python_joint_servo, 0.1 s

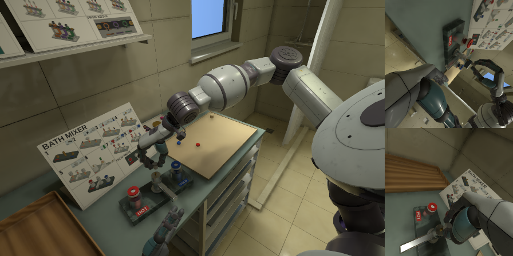R joints 151 30 -106 110 83 -52 46, 708 83 980, 0 -1 -100, 76 65 -1, 13, tips 22 40 153, 34 73 155, 9 74 155. L joints 26 28 21 137 108 -71 114, 503 179 972, 7 -85 52, -45 44 78, 119, tips 21 14 152, 30 -130 154, 6 -130 154. Torso joints 287. Base. Camera 236 388 1504, 56 -61 -56, -75 -67 -1
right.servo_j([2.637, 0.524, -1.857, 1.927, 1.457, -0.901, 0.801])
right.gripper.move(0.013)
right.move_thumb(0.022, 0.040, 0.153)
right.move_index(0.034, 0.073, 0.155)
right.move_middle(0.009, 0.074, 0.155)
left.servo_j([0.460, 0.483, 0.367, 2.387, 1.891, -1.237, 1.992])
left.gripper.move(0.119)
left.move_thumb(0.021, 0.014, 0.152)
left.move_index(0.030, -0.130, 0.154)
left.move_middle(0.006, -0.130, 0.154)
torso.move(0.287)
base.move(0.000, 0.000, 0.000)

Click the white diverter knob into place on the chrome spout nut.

right.servo_j([2.618, 0.518, -1.858, 1.925, 1.444, -0.890, 0.803])
right.gripper.move(0.000)
right.move_thumb(0.024, 0.069, 0.142)
right.move_index(0.032, 0.060, 0.149)
right.move_middle(0.008, 0.058, 0.147)
left.servo_j([0.460, 0.483, 0.367, 2.388, 1.891, -1.237, 1.993])
